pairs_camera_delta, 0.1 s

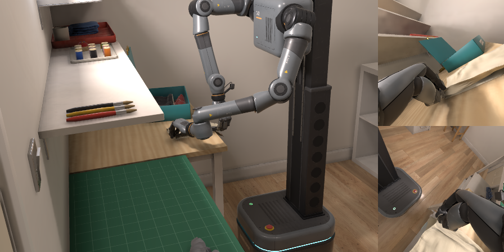R 159 1 2035, -11 70 70, 36 69 -63, 0, tips 15 48 120, 24 54 125, 6 55 124, -13 49 121. L -53 41 1959, -35 57 74, 55 77 -33, 0, tips 16 -43 122, 24 -55 125, 6 -54 123, -13 -49 121. Base. Camera 1581, -6 -92 -38

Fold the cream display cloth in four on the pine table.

R: position x=+1 y=+1 z=-1 rotation rx=+0.0 ry=+0.2 rz=+0.1 thumb thumb_x=+5 thumb_y=+15 thumb_z=-7 index index_x=-1 index_y=-14 index_z=-6 middle middle_x=+0 middle_y=-6 middle_z=-3 ring ring_x=+0 ring_y=+0 ring_z=+0 | L: position x=+0 y=+1 z=-1 rotation rx=+0.0 ry=+0.0 rz=+0.1 thumb thumb_x=+4 thumb_y=-20 thumb_z=-9 index index_x=-1 index_y=+16 index_z=-7 middle middle_x=+0 middle_y=+5 middle_z=-3 ring ring_x=+0 ring_y=+0 ring_z=+0 | base forward=+0 left=+0 turn_left=+0.0
